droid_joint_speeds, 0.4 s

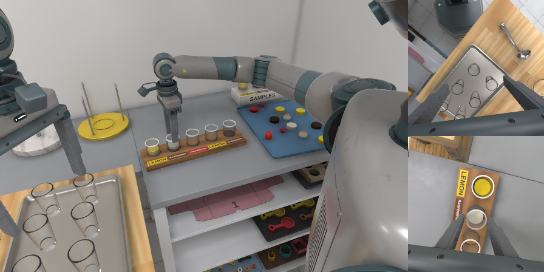R joints 72 57 -66 95 -99 99 -11, 619 -416 86, 0 0 -100, 72 -69 0, 54. L joints 108 30 -82 103 -71 103 -104, 551 112 315, 0 0 -100, 0 100 0, 128. Torso joints 692. Base. Camera 182 308 637, 33 -76 -56, -93 -37 -4

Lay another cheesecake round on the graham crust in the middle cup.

[0.03, 0.02, 0.02, 0.02, 0.03, 0.04, 0.00, 0.58, 0.00, 0.00, 0.00, 0.00, 0.00, 0.00, 0.00, 0.00, 0.000, 0.000, 0.000, 0.000]
